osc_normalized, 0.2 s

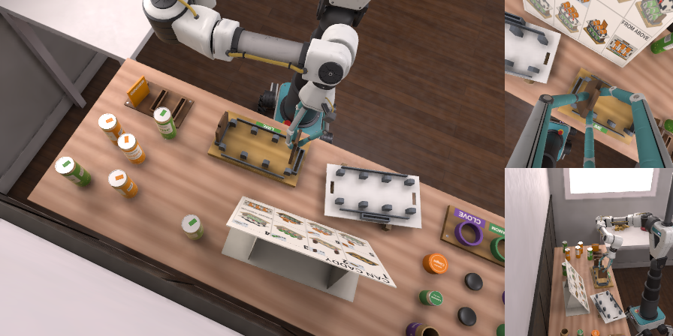R 461 -69 151, 34 -6 -94, -18 -98 0, 18, tips 0 -5 199, 17 12 200, -18 11 201. Base. Camera 871 -183 991, -35 1 -94, -18 98 7

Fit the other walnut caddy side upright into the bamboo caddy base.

[0.001, -0.004, -0.010, 0.000, 0.000, 0.000, 0.81, 0.000, 0.000, 0.000, 0.000, 0.000, 0.000, 0.000, 0.000, 0.000, 0.000, 0.000, 0.000]
